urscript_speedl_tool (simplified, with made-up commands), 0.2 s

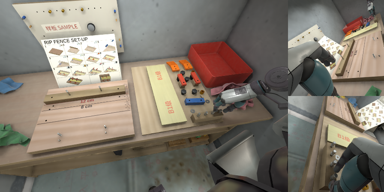R 403 570 330, 0 100 0, -98 0 18, 12, tips 22 35 153, 23 80 155, 8 54 93. L -712 416 188, 26 94 23, -71 35 -62, 119, tips 21 14 152, 30 -130 154, 6 -130 154. Base. Head -27 54. Camera 657, 0 81 59, 100 0 0

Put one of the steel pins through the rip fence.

right: speedl(in_tool([0.000, 0.000, 0.000, 0.00, 0.00, 0.00]), a=5)
right: rq_move(243)
right: set_thumb([0.000, 0.015, 0.000])
right: set_index([0.005, -0.020, 0.000])
right: set_middle([0.000, 0.000, 0.000])
left: speedl(in_tool([0.000, 0.000, 0.000, 0.00, 0.00, 0.00]), a=5)
left: rq_move(0)
left: set_thumb([0.000, 0.000, 0.000])
left: set_index([0.000, 0.000, 0.000])
left: set_middle([0.000, 0.000, 0.000])
set_base([0.000, 0.000, 0.00])
set_head([0.00, 0.00])
